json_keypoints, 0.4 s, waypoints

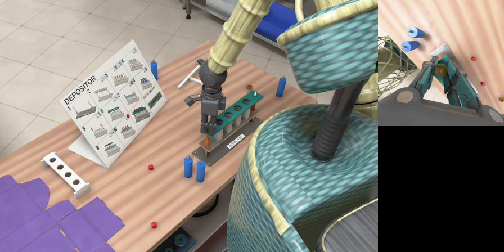R 517 -21 166, 1 0 -100, 83 -56 0, 24. Base. Camera -257 457 1106, 62 -32 -72, -45 -90 2
{"arm": {"points": [516.5, -20.9, 286.3, 498.8, -8.4, 166.3, 535.3, -32.9, 166.4]}, "base": [0.0, 0.0, 0.000]}

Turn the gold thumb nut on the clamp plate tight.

{"arm": {"points": [515.1, -20.5, 287.4, 492.4, -4.8, 167.4, 538.7, -35.3, 167.4]}}
